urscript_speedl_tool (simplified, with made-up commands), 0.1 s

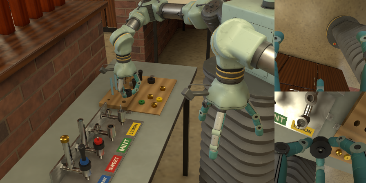R -89 704 1192, 1 100 0, 40 0 91, 34, tips 0 -25 146, 23 13 146, -21 12 146. L 178 496 622, 0 100 0, -50 0 87, 142, tips 0 82 147, 71 -41 147, -71 -41 147. Base. Camera 849, -3 51 86, 100 6 0

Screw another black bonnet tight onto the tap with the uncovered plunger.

right: speedl(in_tool([0.022, -0.148, -0.016, -0.03, 0.05, -0.36]), a=5)
right: rq_move(221)
right: set_thumb([0.000, 0.000, 0.000])
right: set_index([0.000, 0.000, 0.000])
right: set_middle([0.000, 0.000, 0.000])
left: speedl(in_tool([0.000, 0.000, 0.000, 0.00, 0.00, 0.00]), a=5)
left: rq_move(0)
left: set_thumb([0.000, 0.000, 0.000])
left: set_index([0.000, 0.000, 0.000])
left: set_middle([0.000, 0.000, 0.000])
set_base([0.000, 0.000, 0.00])
